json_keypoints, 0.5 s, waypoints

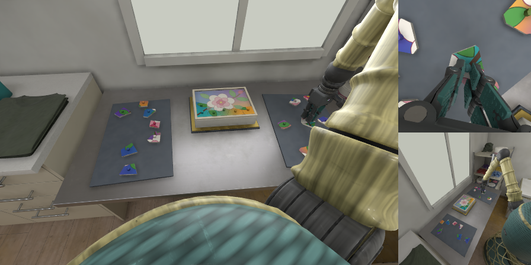R 331 -781 869, 0 0 -100, 16 99 0, 11. Base. Head -32 50. Camera 116 -48 1430, 55 -33 -77, -52 -85 0
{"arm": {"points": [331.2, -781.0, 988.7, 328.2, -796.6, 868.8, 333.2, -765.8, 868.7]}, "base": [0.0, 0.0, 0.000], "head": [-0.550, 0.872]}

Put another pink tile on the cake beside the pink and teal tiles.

{"arm": {"points": [406.4, -700.3, 1049.1, 400.2, -714.8, 929.3, 411.4, -688.3, 929.0]}}
